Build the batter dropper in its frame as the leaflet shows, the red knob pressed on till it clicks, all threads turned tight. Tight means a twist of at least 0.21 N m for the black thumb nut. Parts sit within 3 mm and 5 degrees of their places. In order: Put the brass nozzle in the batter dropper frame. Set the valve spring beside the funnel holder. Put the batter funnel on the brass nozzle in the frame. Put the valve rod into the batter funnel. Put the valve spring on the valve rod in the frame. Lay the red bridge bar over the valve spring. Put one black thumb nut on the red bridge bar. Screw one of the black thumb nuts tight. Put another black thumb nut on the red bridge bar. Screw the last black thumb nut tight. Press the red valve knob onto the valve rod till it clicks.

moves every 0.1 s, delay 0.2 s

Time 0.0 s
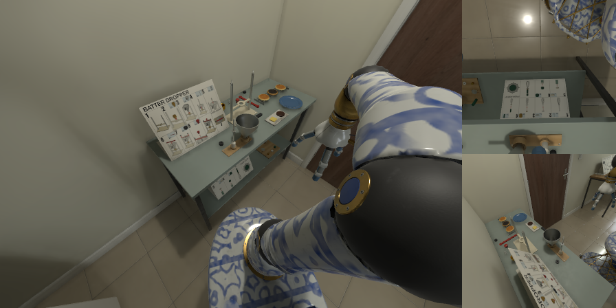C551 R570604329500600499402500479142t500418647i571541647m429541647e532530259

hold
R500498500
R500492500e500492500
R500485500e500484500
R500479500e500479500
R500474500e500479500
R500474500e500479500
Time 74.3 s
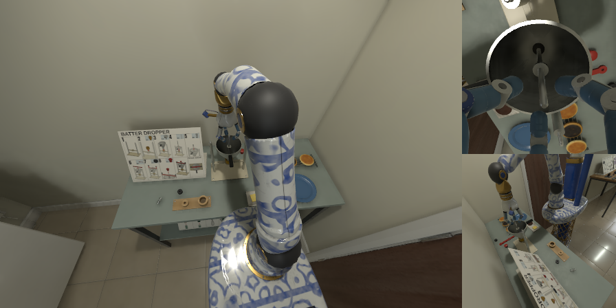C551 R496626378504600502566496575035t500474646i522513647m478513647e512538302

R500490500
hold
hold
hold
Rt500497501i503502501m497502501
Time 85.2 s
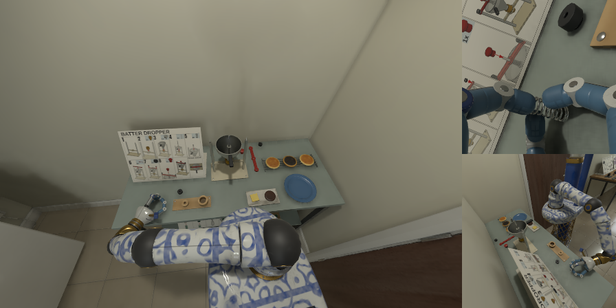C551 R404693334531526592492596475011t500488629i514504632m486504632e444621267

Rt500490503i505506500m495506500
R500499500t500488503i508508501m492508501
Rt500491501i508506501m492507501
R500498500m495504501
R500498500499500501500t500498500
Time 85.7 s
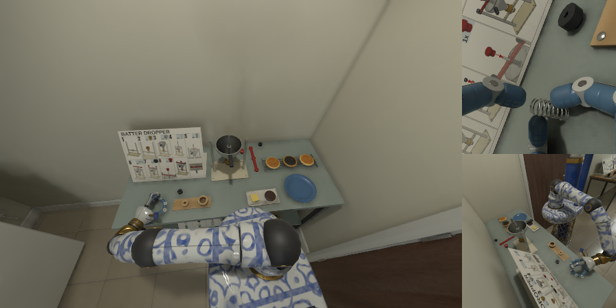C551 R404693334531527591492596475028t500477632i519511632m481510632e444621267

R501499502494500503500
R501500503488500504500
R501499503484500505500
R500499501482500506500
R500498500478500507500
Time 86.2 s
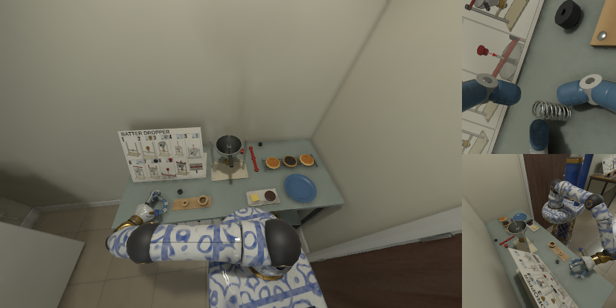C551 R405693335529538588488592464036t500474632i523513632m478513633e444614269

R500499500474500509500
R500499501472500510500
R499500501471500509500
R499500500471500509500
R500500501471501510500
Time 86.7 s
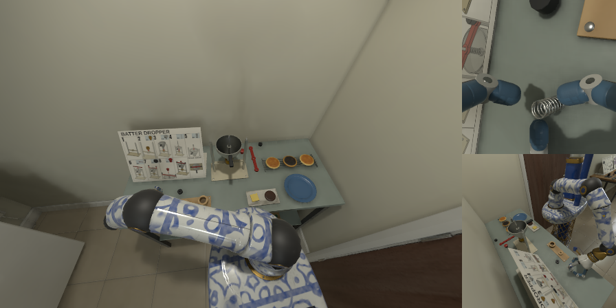C551 R405694334520576562477565428036t500474632i523513632m478513633e448592282

R500500501470501510500
R499501502471500510500
R499502502474500509500
R500501502478500507500
R501501501486500505500
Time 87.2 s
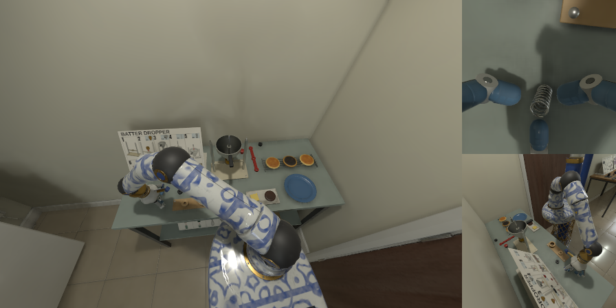C551 R404696333505599516469517406036t500474632i523513632m478513633e460582307

hold
hold
R500500500
hold
R503500499
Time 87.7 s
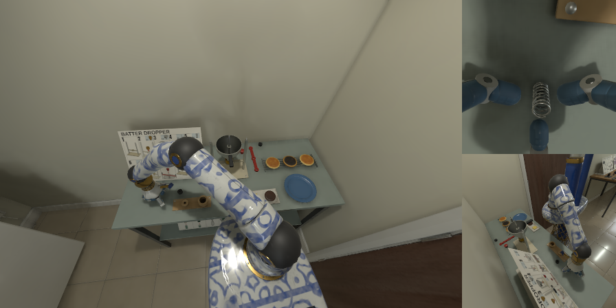C551 R404696333500600500469500405036t500474632i523513632m478513633e467584319

R504500499
R503500500
hold
hold
Rt500504500i498499500m503498500
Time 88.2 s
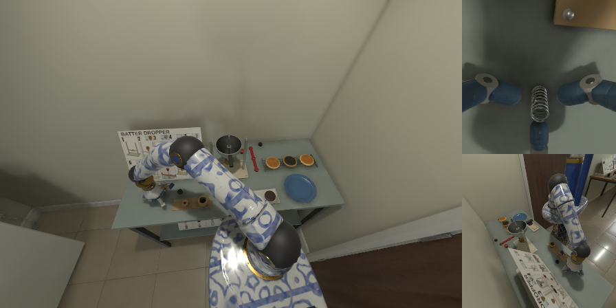C551 R405696332500600500469500405036t500474632i523513632m478513633e468584319

Rt500510500i493496500m507496500
Rt500512500i490494500m511494500
Rt500510500i490494500m511494500
Rt500498500i499500500m502499499
Rt500500499i497498498m503498497
Rt500502497i494497495m506497494
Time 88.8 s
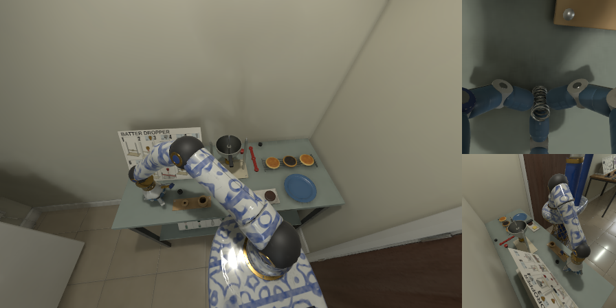C551 R405696332500600500469500405013t500486633i514507633m488507634e468584319

Rt500505497i493496495m507496495
R500498500i494497497m506497497
R501491500t500504498m505497498
R502482501
R508471504
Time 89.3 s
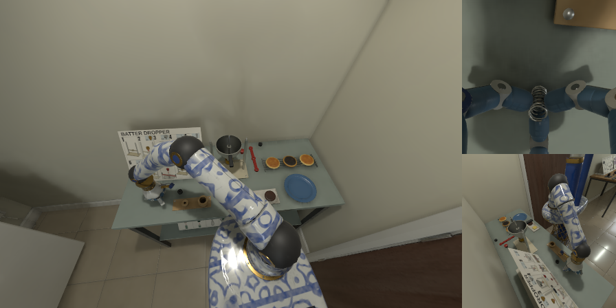C551 R405696332500600500469500405011t500485631i512507631m490506631e468583319

R516462507500501499500i495496497
R523457511500502500500
R527457514500502500500
R531457516499503499500
R532458516499503499500
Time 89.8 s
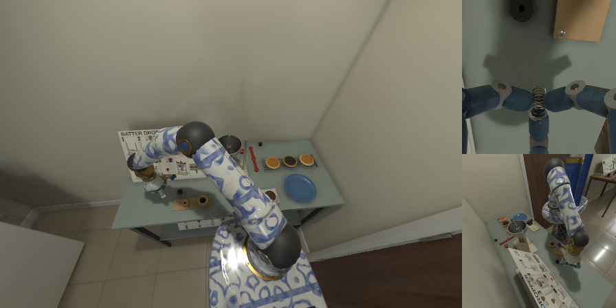C551 R413678336499600501467500406011t500485632i512507631m490506631e476571319

R532459516499502499500
R533460517500502499500
R534459518500503499500
R534460517499503500500
R534460517499503500500
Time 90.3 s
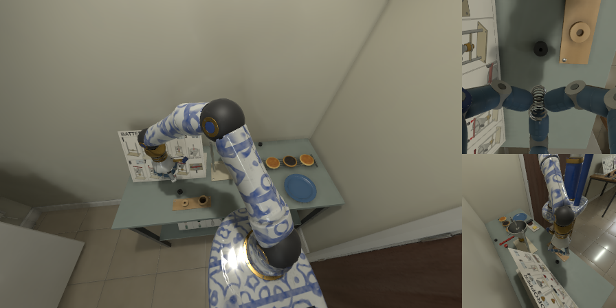C551 R430656345500600501462501407011t500485632i512507632m490506631e493554317

R534460518499503499500
R534461517500502499500
R535461518500503499500
R536462519499503499500
R536464519499503499500
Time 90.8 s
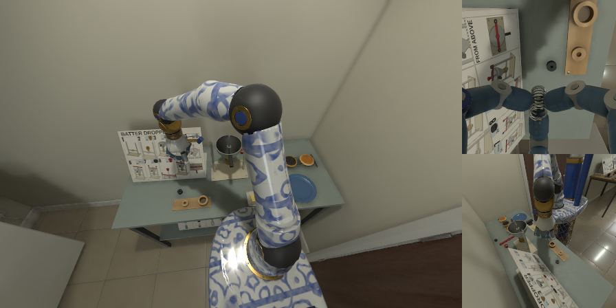C551 R448634354499600501457500410011t500485632i512507632m490506631e509543310

R537465520500503499500
R538467520500503500500
R540470521500503500500
R543475522500504499500
R545483523500504499500
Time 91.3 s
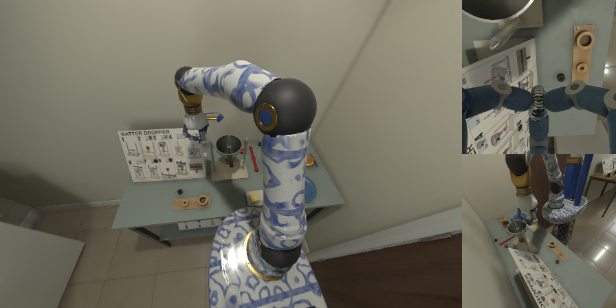C551 R468615364499600500452500412011t500485632i512507632m490506631e519537304

R545493524500504500500
R542506522500504499500
R536516519500503499500
R524519512
R512516506500501500500
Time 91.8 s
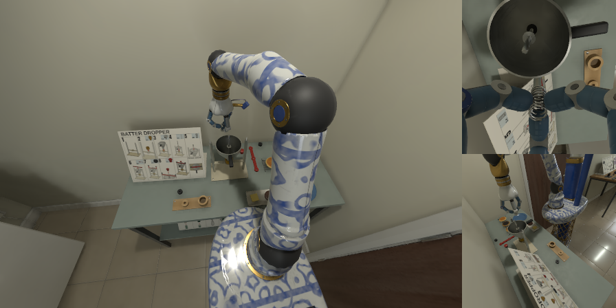C551 R491612376500600500446500416011t500485632i512507632m490506631e526537303

R504508502
R501503501
hold
hold
R500504500i496495497
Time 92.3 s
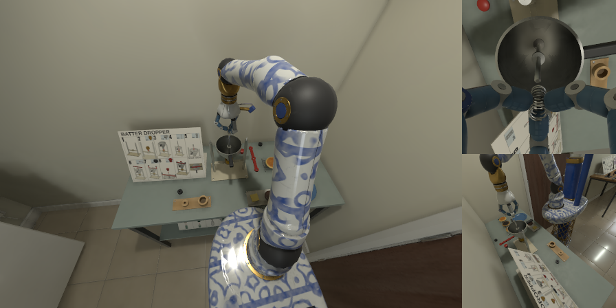C551 R496617379500600500445500417011t500485632i512507632m490506631e528538306

R501509501501500500500
R501510501
R500509500
R500509500
R500510500
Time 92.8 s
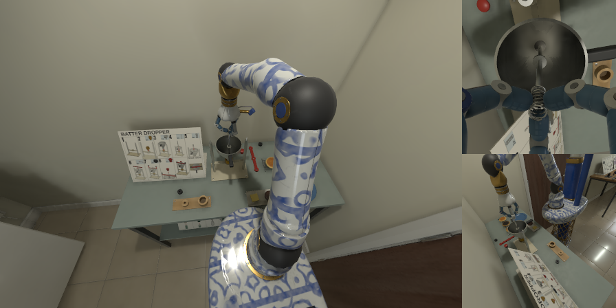C551 R497621379500600501445500417011t500485632i513506632m490506631e528538306

R500515500
R500520500
R500526500
R500529500
R500527499
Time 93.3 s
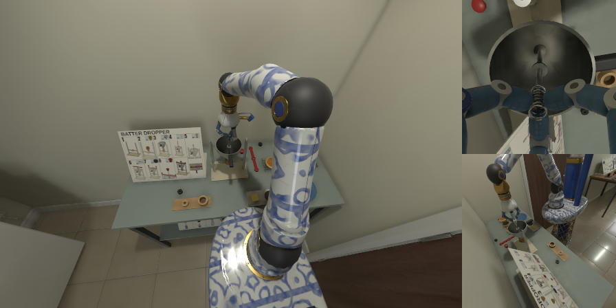C551 R496629379500600501445500417011t500485632i513506632m490506631e528539308

R500522499
R500513500i495497496
hold
hold
hold
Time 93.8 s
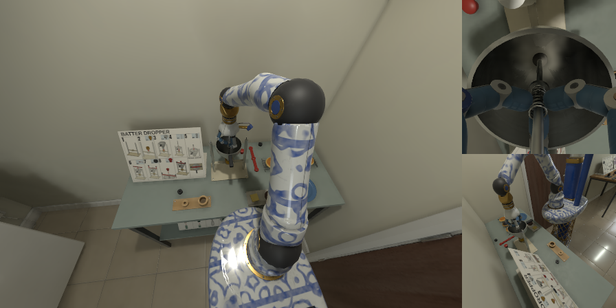C551 R496640379500600500445500417011t500485632i512506631m490506631e528542313

hold
Rt500503498i496497497m503497497
Rt500501499i499499499m501499499
Rt500499500i501500500m500501500
Rt500499500i501501500m499501500
Rt500498500i501501500m498501500
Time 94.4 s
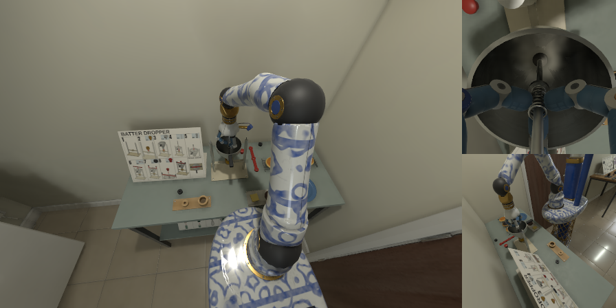C551 R496640379500600501445500417012t500484632i513507631m489506631e528542313

Rt500498500i502501500m498501500
Rt500494500i505503500m494504500
Rt500489500i510506500m489507500
Rt500487501i512507501m487508501
Ri509506501m490506501
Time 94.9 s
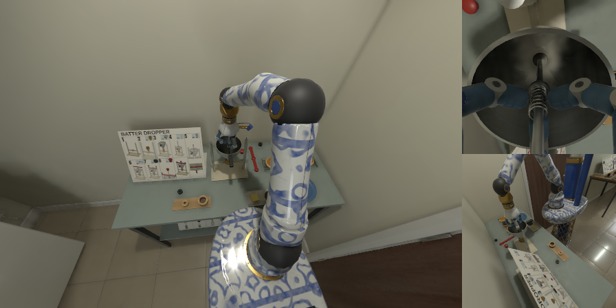C551 R496640379500600501445500417022t500479632i517509632m485509631e528542313

hold
Rt500499500
R500499499
R500491499
R500481500
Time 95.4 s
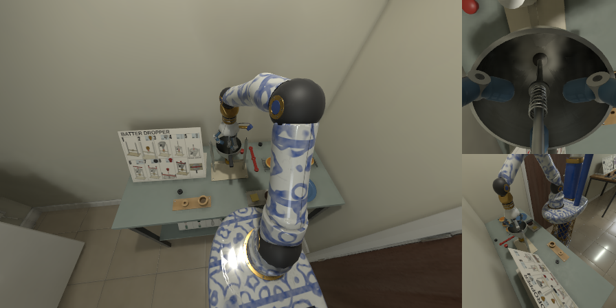C551 R496640379500600501445500417047t500468633i527516633m473516633e528542313

R501472500
R501466500
R504464502500501500500
R510466505500502500500
R524473512499505500500
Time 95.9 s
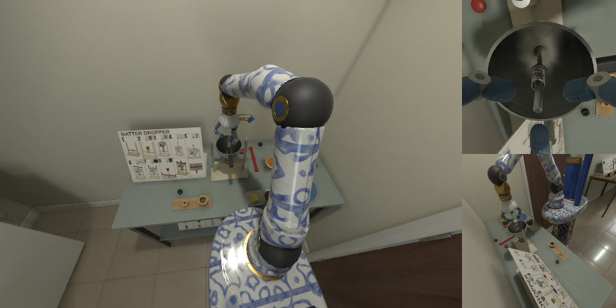C551 R497627379500600501445501417047t500468633i527516633m473516633e528539308

R537483518499508500500
R544500521499510500500
R546516522500512500500
R541530521500513500500
R536539519500514499500
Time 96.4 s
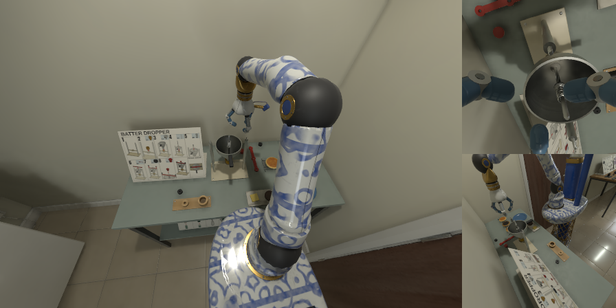C551 R513619387499600500434500425047t500468633i527516633m473516633e532539309

R528546516500515499500
R521550513500516500500
R516554511501517500500
R511555510501518499500
R507555508501518499500
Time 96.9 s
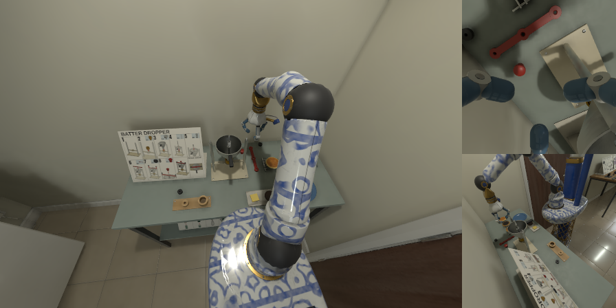C551 R530642396499600499416499446047t500468633i527516633m473516633e538548320

R505556507500517500500
R505557507500517500500
R504555507501516499500
R503553505501513499500
R502548503501509500500
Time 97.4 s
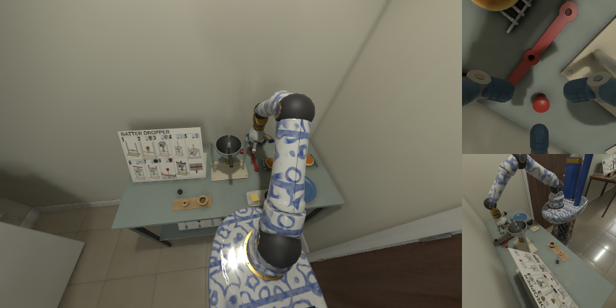C551 R534673400500600499403499476047t500468633i527516633m473516633e538561334

R501537502501506500500
R500523501
R499511500
hold
hold
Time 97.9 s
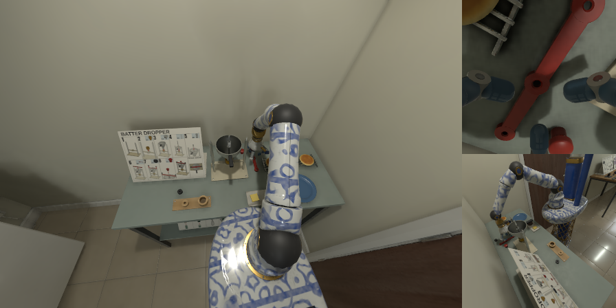C551 R535692401500600499401500488047t500468633i527516633m473516633e538574343

hold
R499505500
R497510500
R497513500
R498514499
R500513500
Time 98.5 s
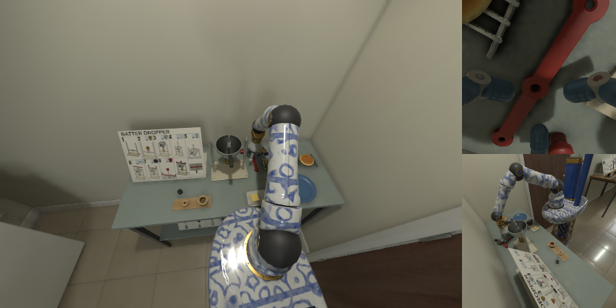C551 R534695401500600500401500488047t500468633i527516633m473516633e538576344

R500511500
R500506500
hold
hold
Rt500505500i495497500m505497500
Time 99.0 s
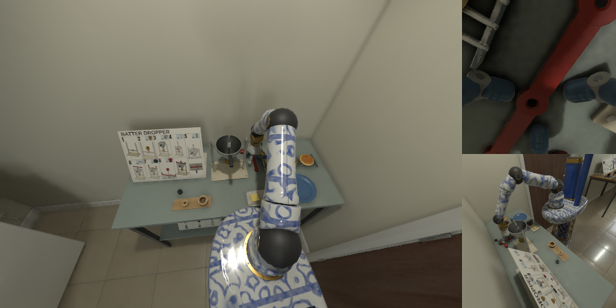C551 R534701401500600500401500487047t500468633i527516633m473516633e537580345

Rt500511500i490494500m509494500
Ri490494500m510494500
Rt500501500i490494500m510494500
Rt500500499i499499499m501499499
Rt500504497i497497496m502497496
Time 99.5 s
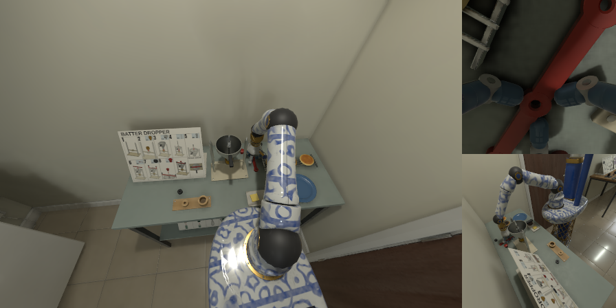C551 R534701401500600500401500487030t500476633i519512633m481512633e537579346

Rt500508495i494496493m506496493
Rt500508496i493495494m507495494
R500497500t500509497i493494496m507494496
R500491500
R500485500t500510496i497493498m503494498
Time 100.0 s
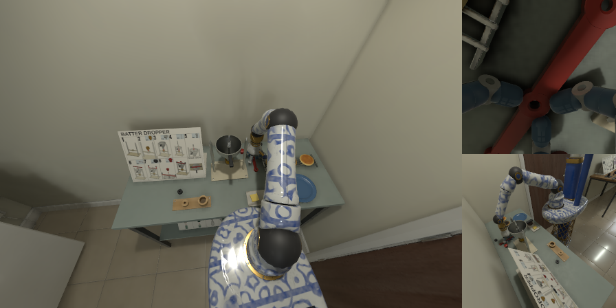C551 R534701401500600500401500487023t500476632i514511629m486511629e537580345

R500479500
R501471499500501500500
R502460499500503500500e496474486
R502452498500504500500
R503448497500506500500
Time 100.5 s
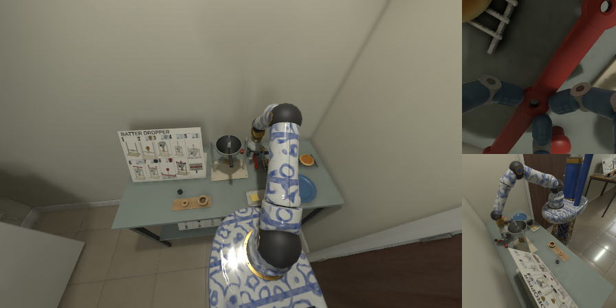C551 R534690401500600500401500489022t500476633i513511630m487511630e537573342

R504447497499507500500t500510494i498492496m502493497
R504446497499506500500
R503447496499507500500
R502446495499508500500i499491497m501493498
R500447494499510501500
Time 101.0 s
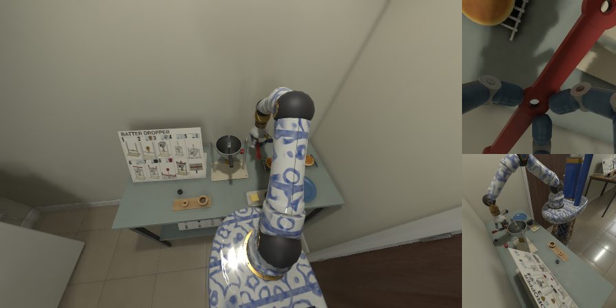C551 R536662399500600501400500500022t500476633i513511630m487511630e536558331

R496447493499513501500
R490449491499517500500
R483450490499521500500
R477453489499525500500
R471457488499529500500m500493498
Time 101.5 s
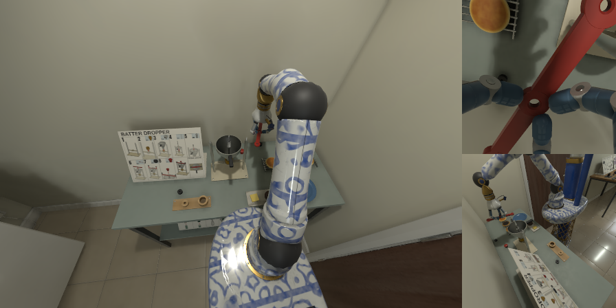C551 R533634395500600500403500525022t500476633i513511631m487510630e533546319

R465463487499533500500
R460467486499537501500
R458476485499539501500
R456487485499540501500t500511493i500491497m499493498
R458501486499537500500
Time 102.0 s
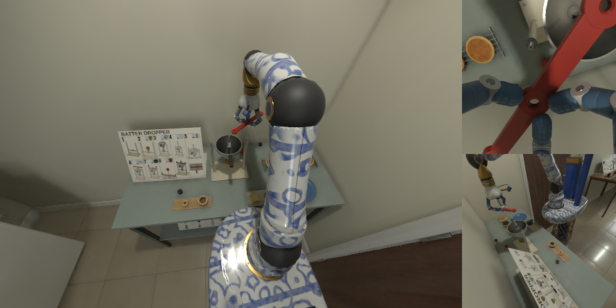C551 R515613388500600501435499576022t500476633i513511631m487510630e525540309

R464515488498532500500
R474521492499524501500m498492499
R486520496500514501500
R494513498500506500500
R498505500500502500500
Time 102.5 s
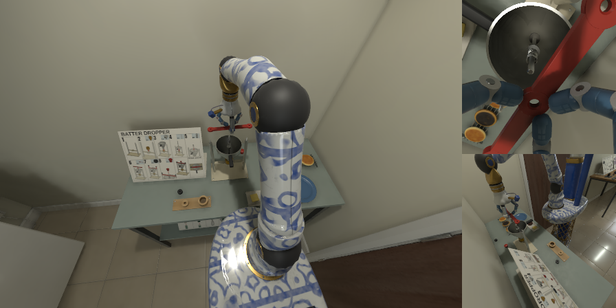C551 R497618382500600500486500599022t500476633i513511631m487510630e518539306

hold
hold
hold
R501501496504498500500
R502504493507497500500
R502506493506498500500i501491498
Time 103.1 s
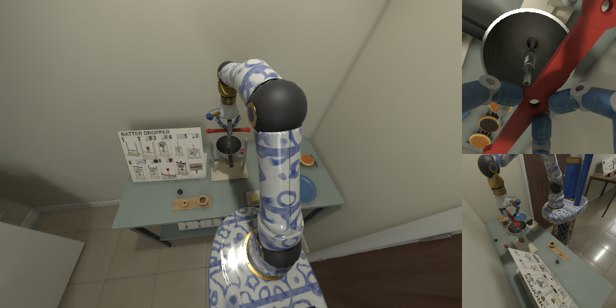C551 R496621382500600500490500599022t500476633i513511631m487510631e517539306

R501508496503499500500
R500509499
R500509499
R500508500
R500507500
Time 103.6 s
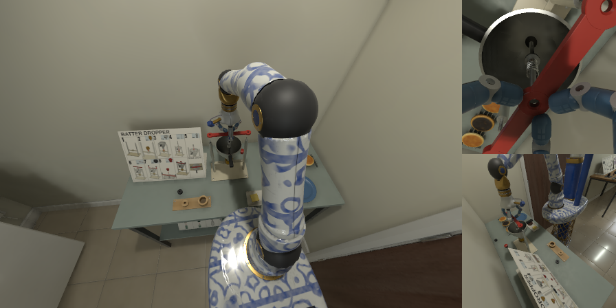C551 R497624380500600508486492599022t500476633i513511631m487510631e518537301

R500507500
R499506499
R499505499
R499505500
R501505500
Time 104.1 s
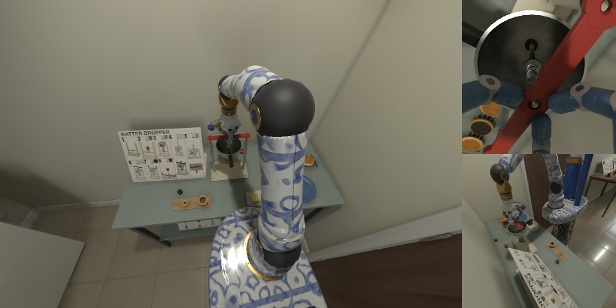C551 R496629380500600508486492599022t500476633i513511631m487510631e518537302

R502504500
R501504500
R500507500
R501509500
R501509500
